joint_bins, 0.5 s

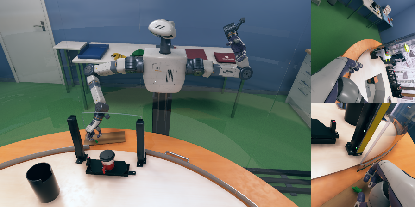R joints -48 65 9 122 9 -54 100, 357 -455 826, 15 13 -98, 68 -74 0, 15, tips 17 25 107, 17 67 108, 6 44 74, -10 40 66, -21 39 59. L joints -30 78 130 132 112 -115 147, 219 397 1429, 85 -51 -12, -38 -77 51, 96, tips 15 12 123, 21 -106 124, 4 -106 125, -13 -107 122, -28 -104 102. Torso joints 756. Base. Camera 1372 -43 1823, -83 -1 -56, -2 100 2

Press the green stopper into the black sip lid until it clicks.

139 122 113 119 122 136 127 34 128 129 128 128 129 128 128 128 129 128 129 129 128 127 128 128 128 128 128 128 128 128 255 128 128 128 128 128 128 128 128 128 128 128 128 128 128 128 128 128 128 128
